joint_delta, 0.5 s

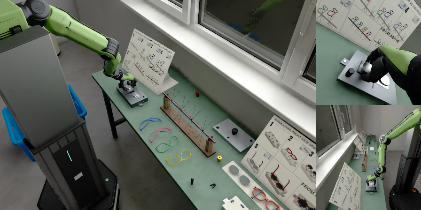R joints -40 41 73 -49 125, 67 -569 47, 0 -1 -100, -21 -98 1, 41, tips 15 19 124, 24 75 125, 6 75 125, -10 43 56. Torso joints 872. Base. Camera -1045 196 1151, 53 -49 -69, -70 -71 -3

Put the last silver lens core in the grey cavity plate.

R502498498500498520t499488500i500510500m500510500r500499505 B500500500
